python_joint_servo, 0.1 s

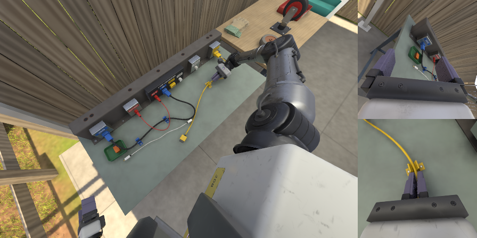R joints 22 81 -79 54 -3 71 -137, 290 -659 38, 38 69 -62, 88 -48 0, 5. L joints -17 6 18 131 -123 52 4, 412 276 160, 88 -41 -24, -14 -70 70, 94. Torso joints 456. Base. Head -57 69. Camera 190 -47 719, 20 -30 -93, -84 -54 0
right.servo_j([0.392, 1.420, -1.378, 0.940, -0.049, 1.246, -2.396])
right.gripper.move(0.005)
left.servo_j([-0.298, 0.098, 0.319, 2.279, -2.142, 0.915, 0.072])
left.gripper.move(0.094)
torso.move(0.456)
base.move(0.000, 0.000, 0.000)
head.move(-0.999, 1.200)

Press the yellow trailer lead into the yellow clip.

right.servo_j([0.403, 1.431, -1.386, 0.988, -0.109, 1.143, -2.359])
right.gripper.move(0.004)
base.move(0.000, 0.000, 0.001)
head.move(-0.996, 1.200)
